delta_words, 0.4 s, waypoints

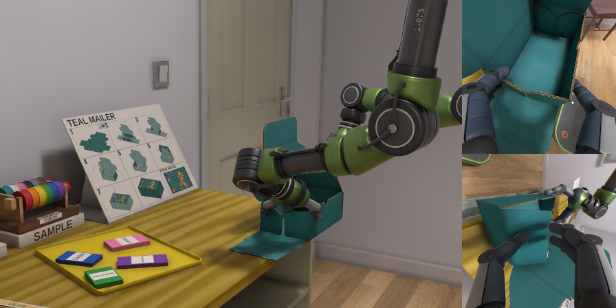R 259 346 1501, -49 55 -67, -19 -82 -53, 30, tips 0 -24 145, 12 24 146, -12 23 146. L 155 417 1350, 19 61 77, 96 5 -27, 102, tips 0 58 146, 12 -53 147, -12 -68 144. Base. Camera 478, 0 20 98, 100 -1 0

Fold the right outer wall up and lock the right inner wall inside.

R right 3 down 20 away 12 tipaway 5 cw 1 tipright 3 open 22t500484500i500506500m500506501 L right 2 down 4 tipnear 1 tipright 2 close 15t500497501i500500500m500515503 B500500500
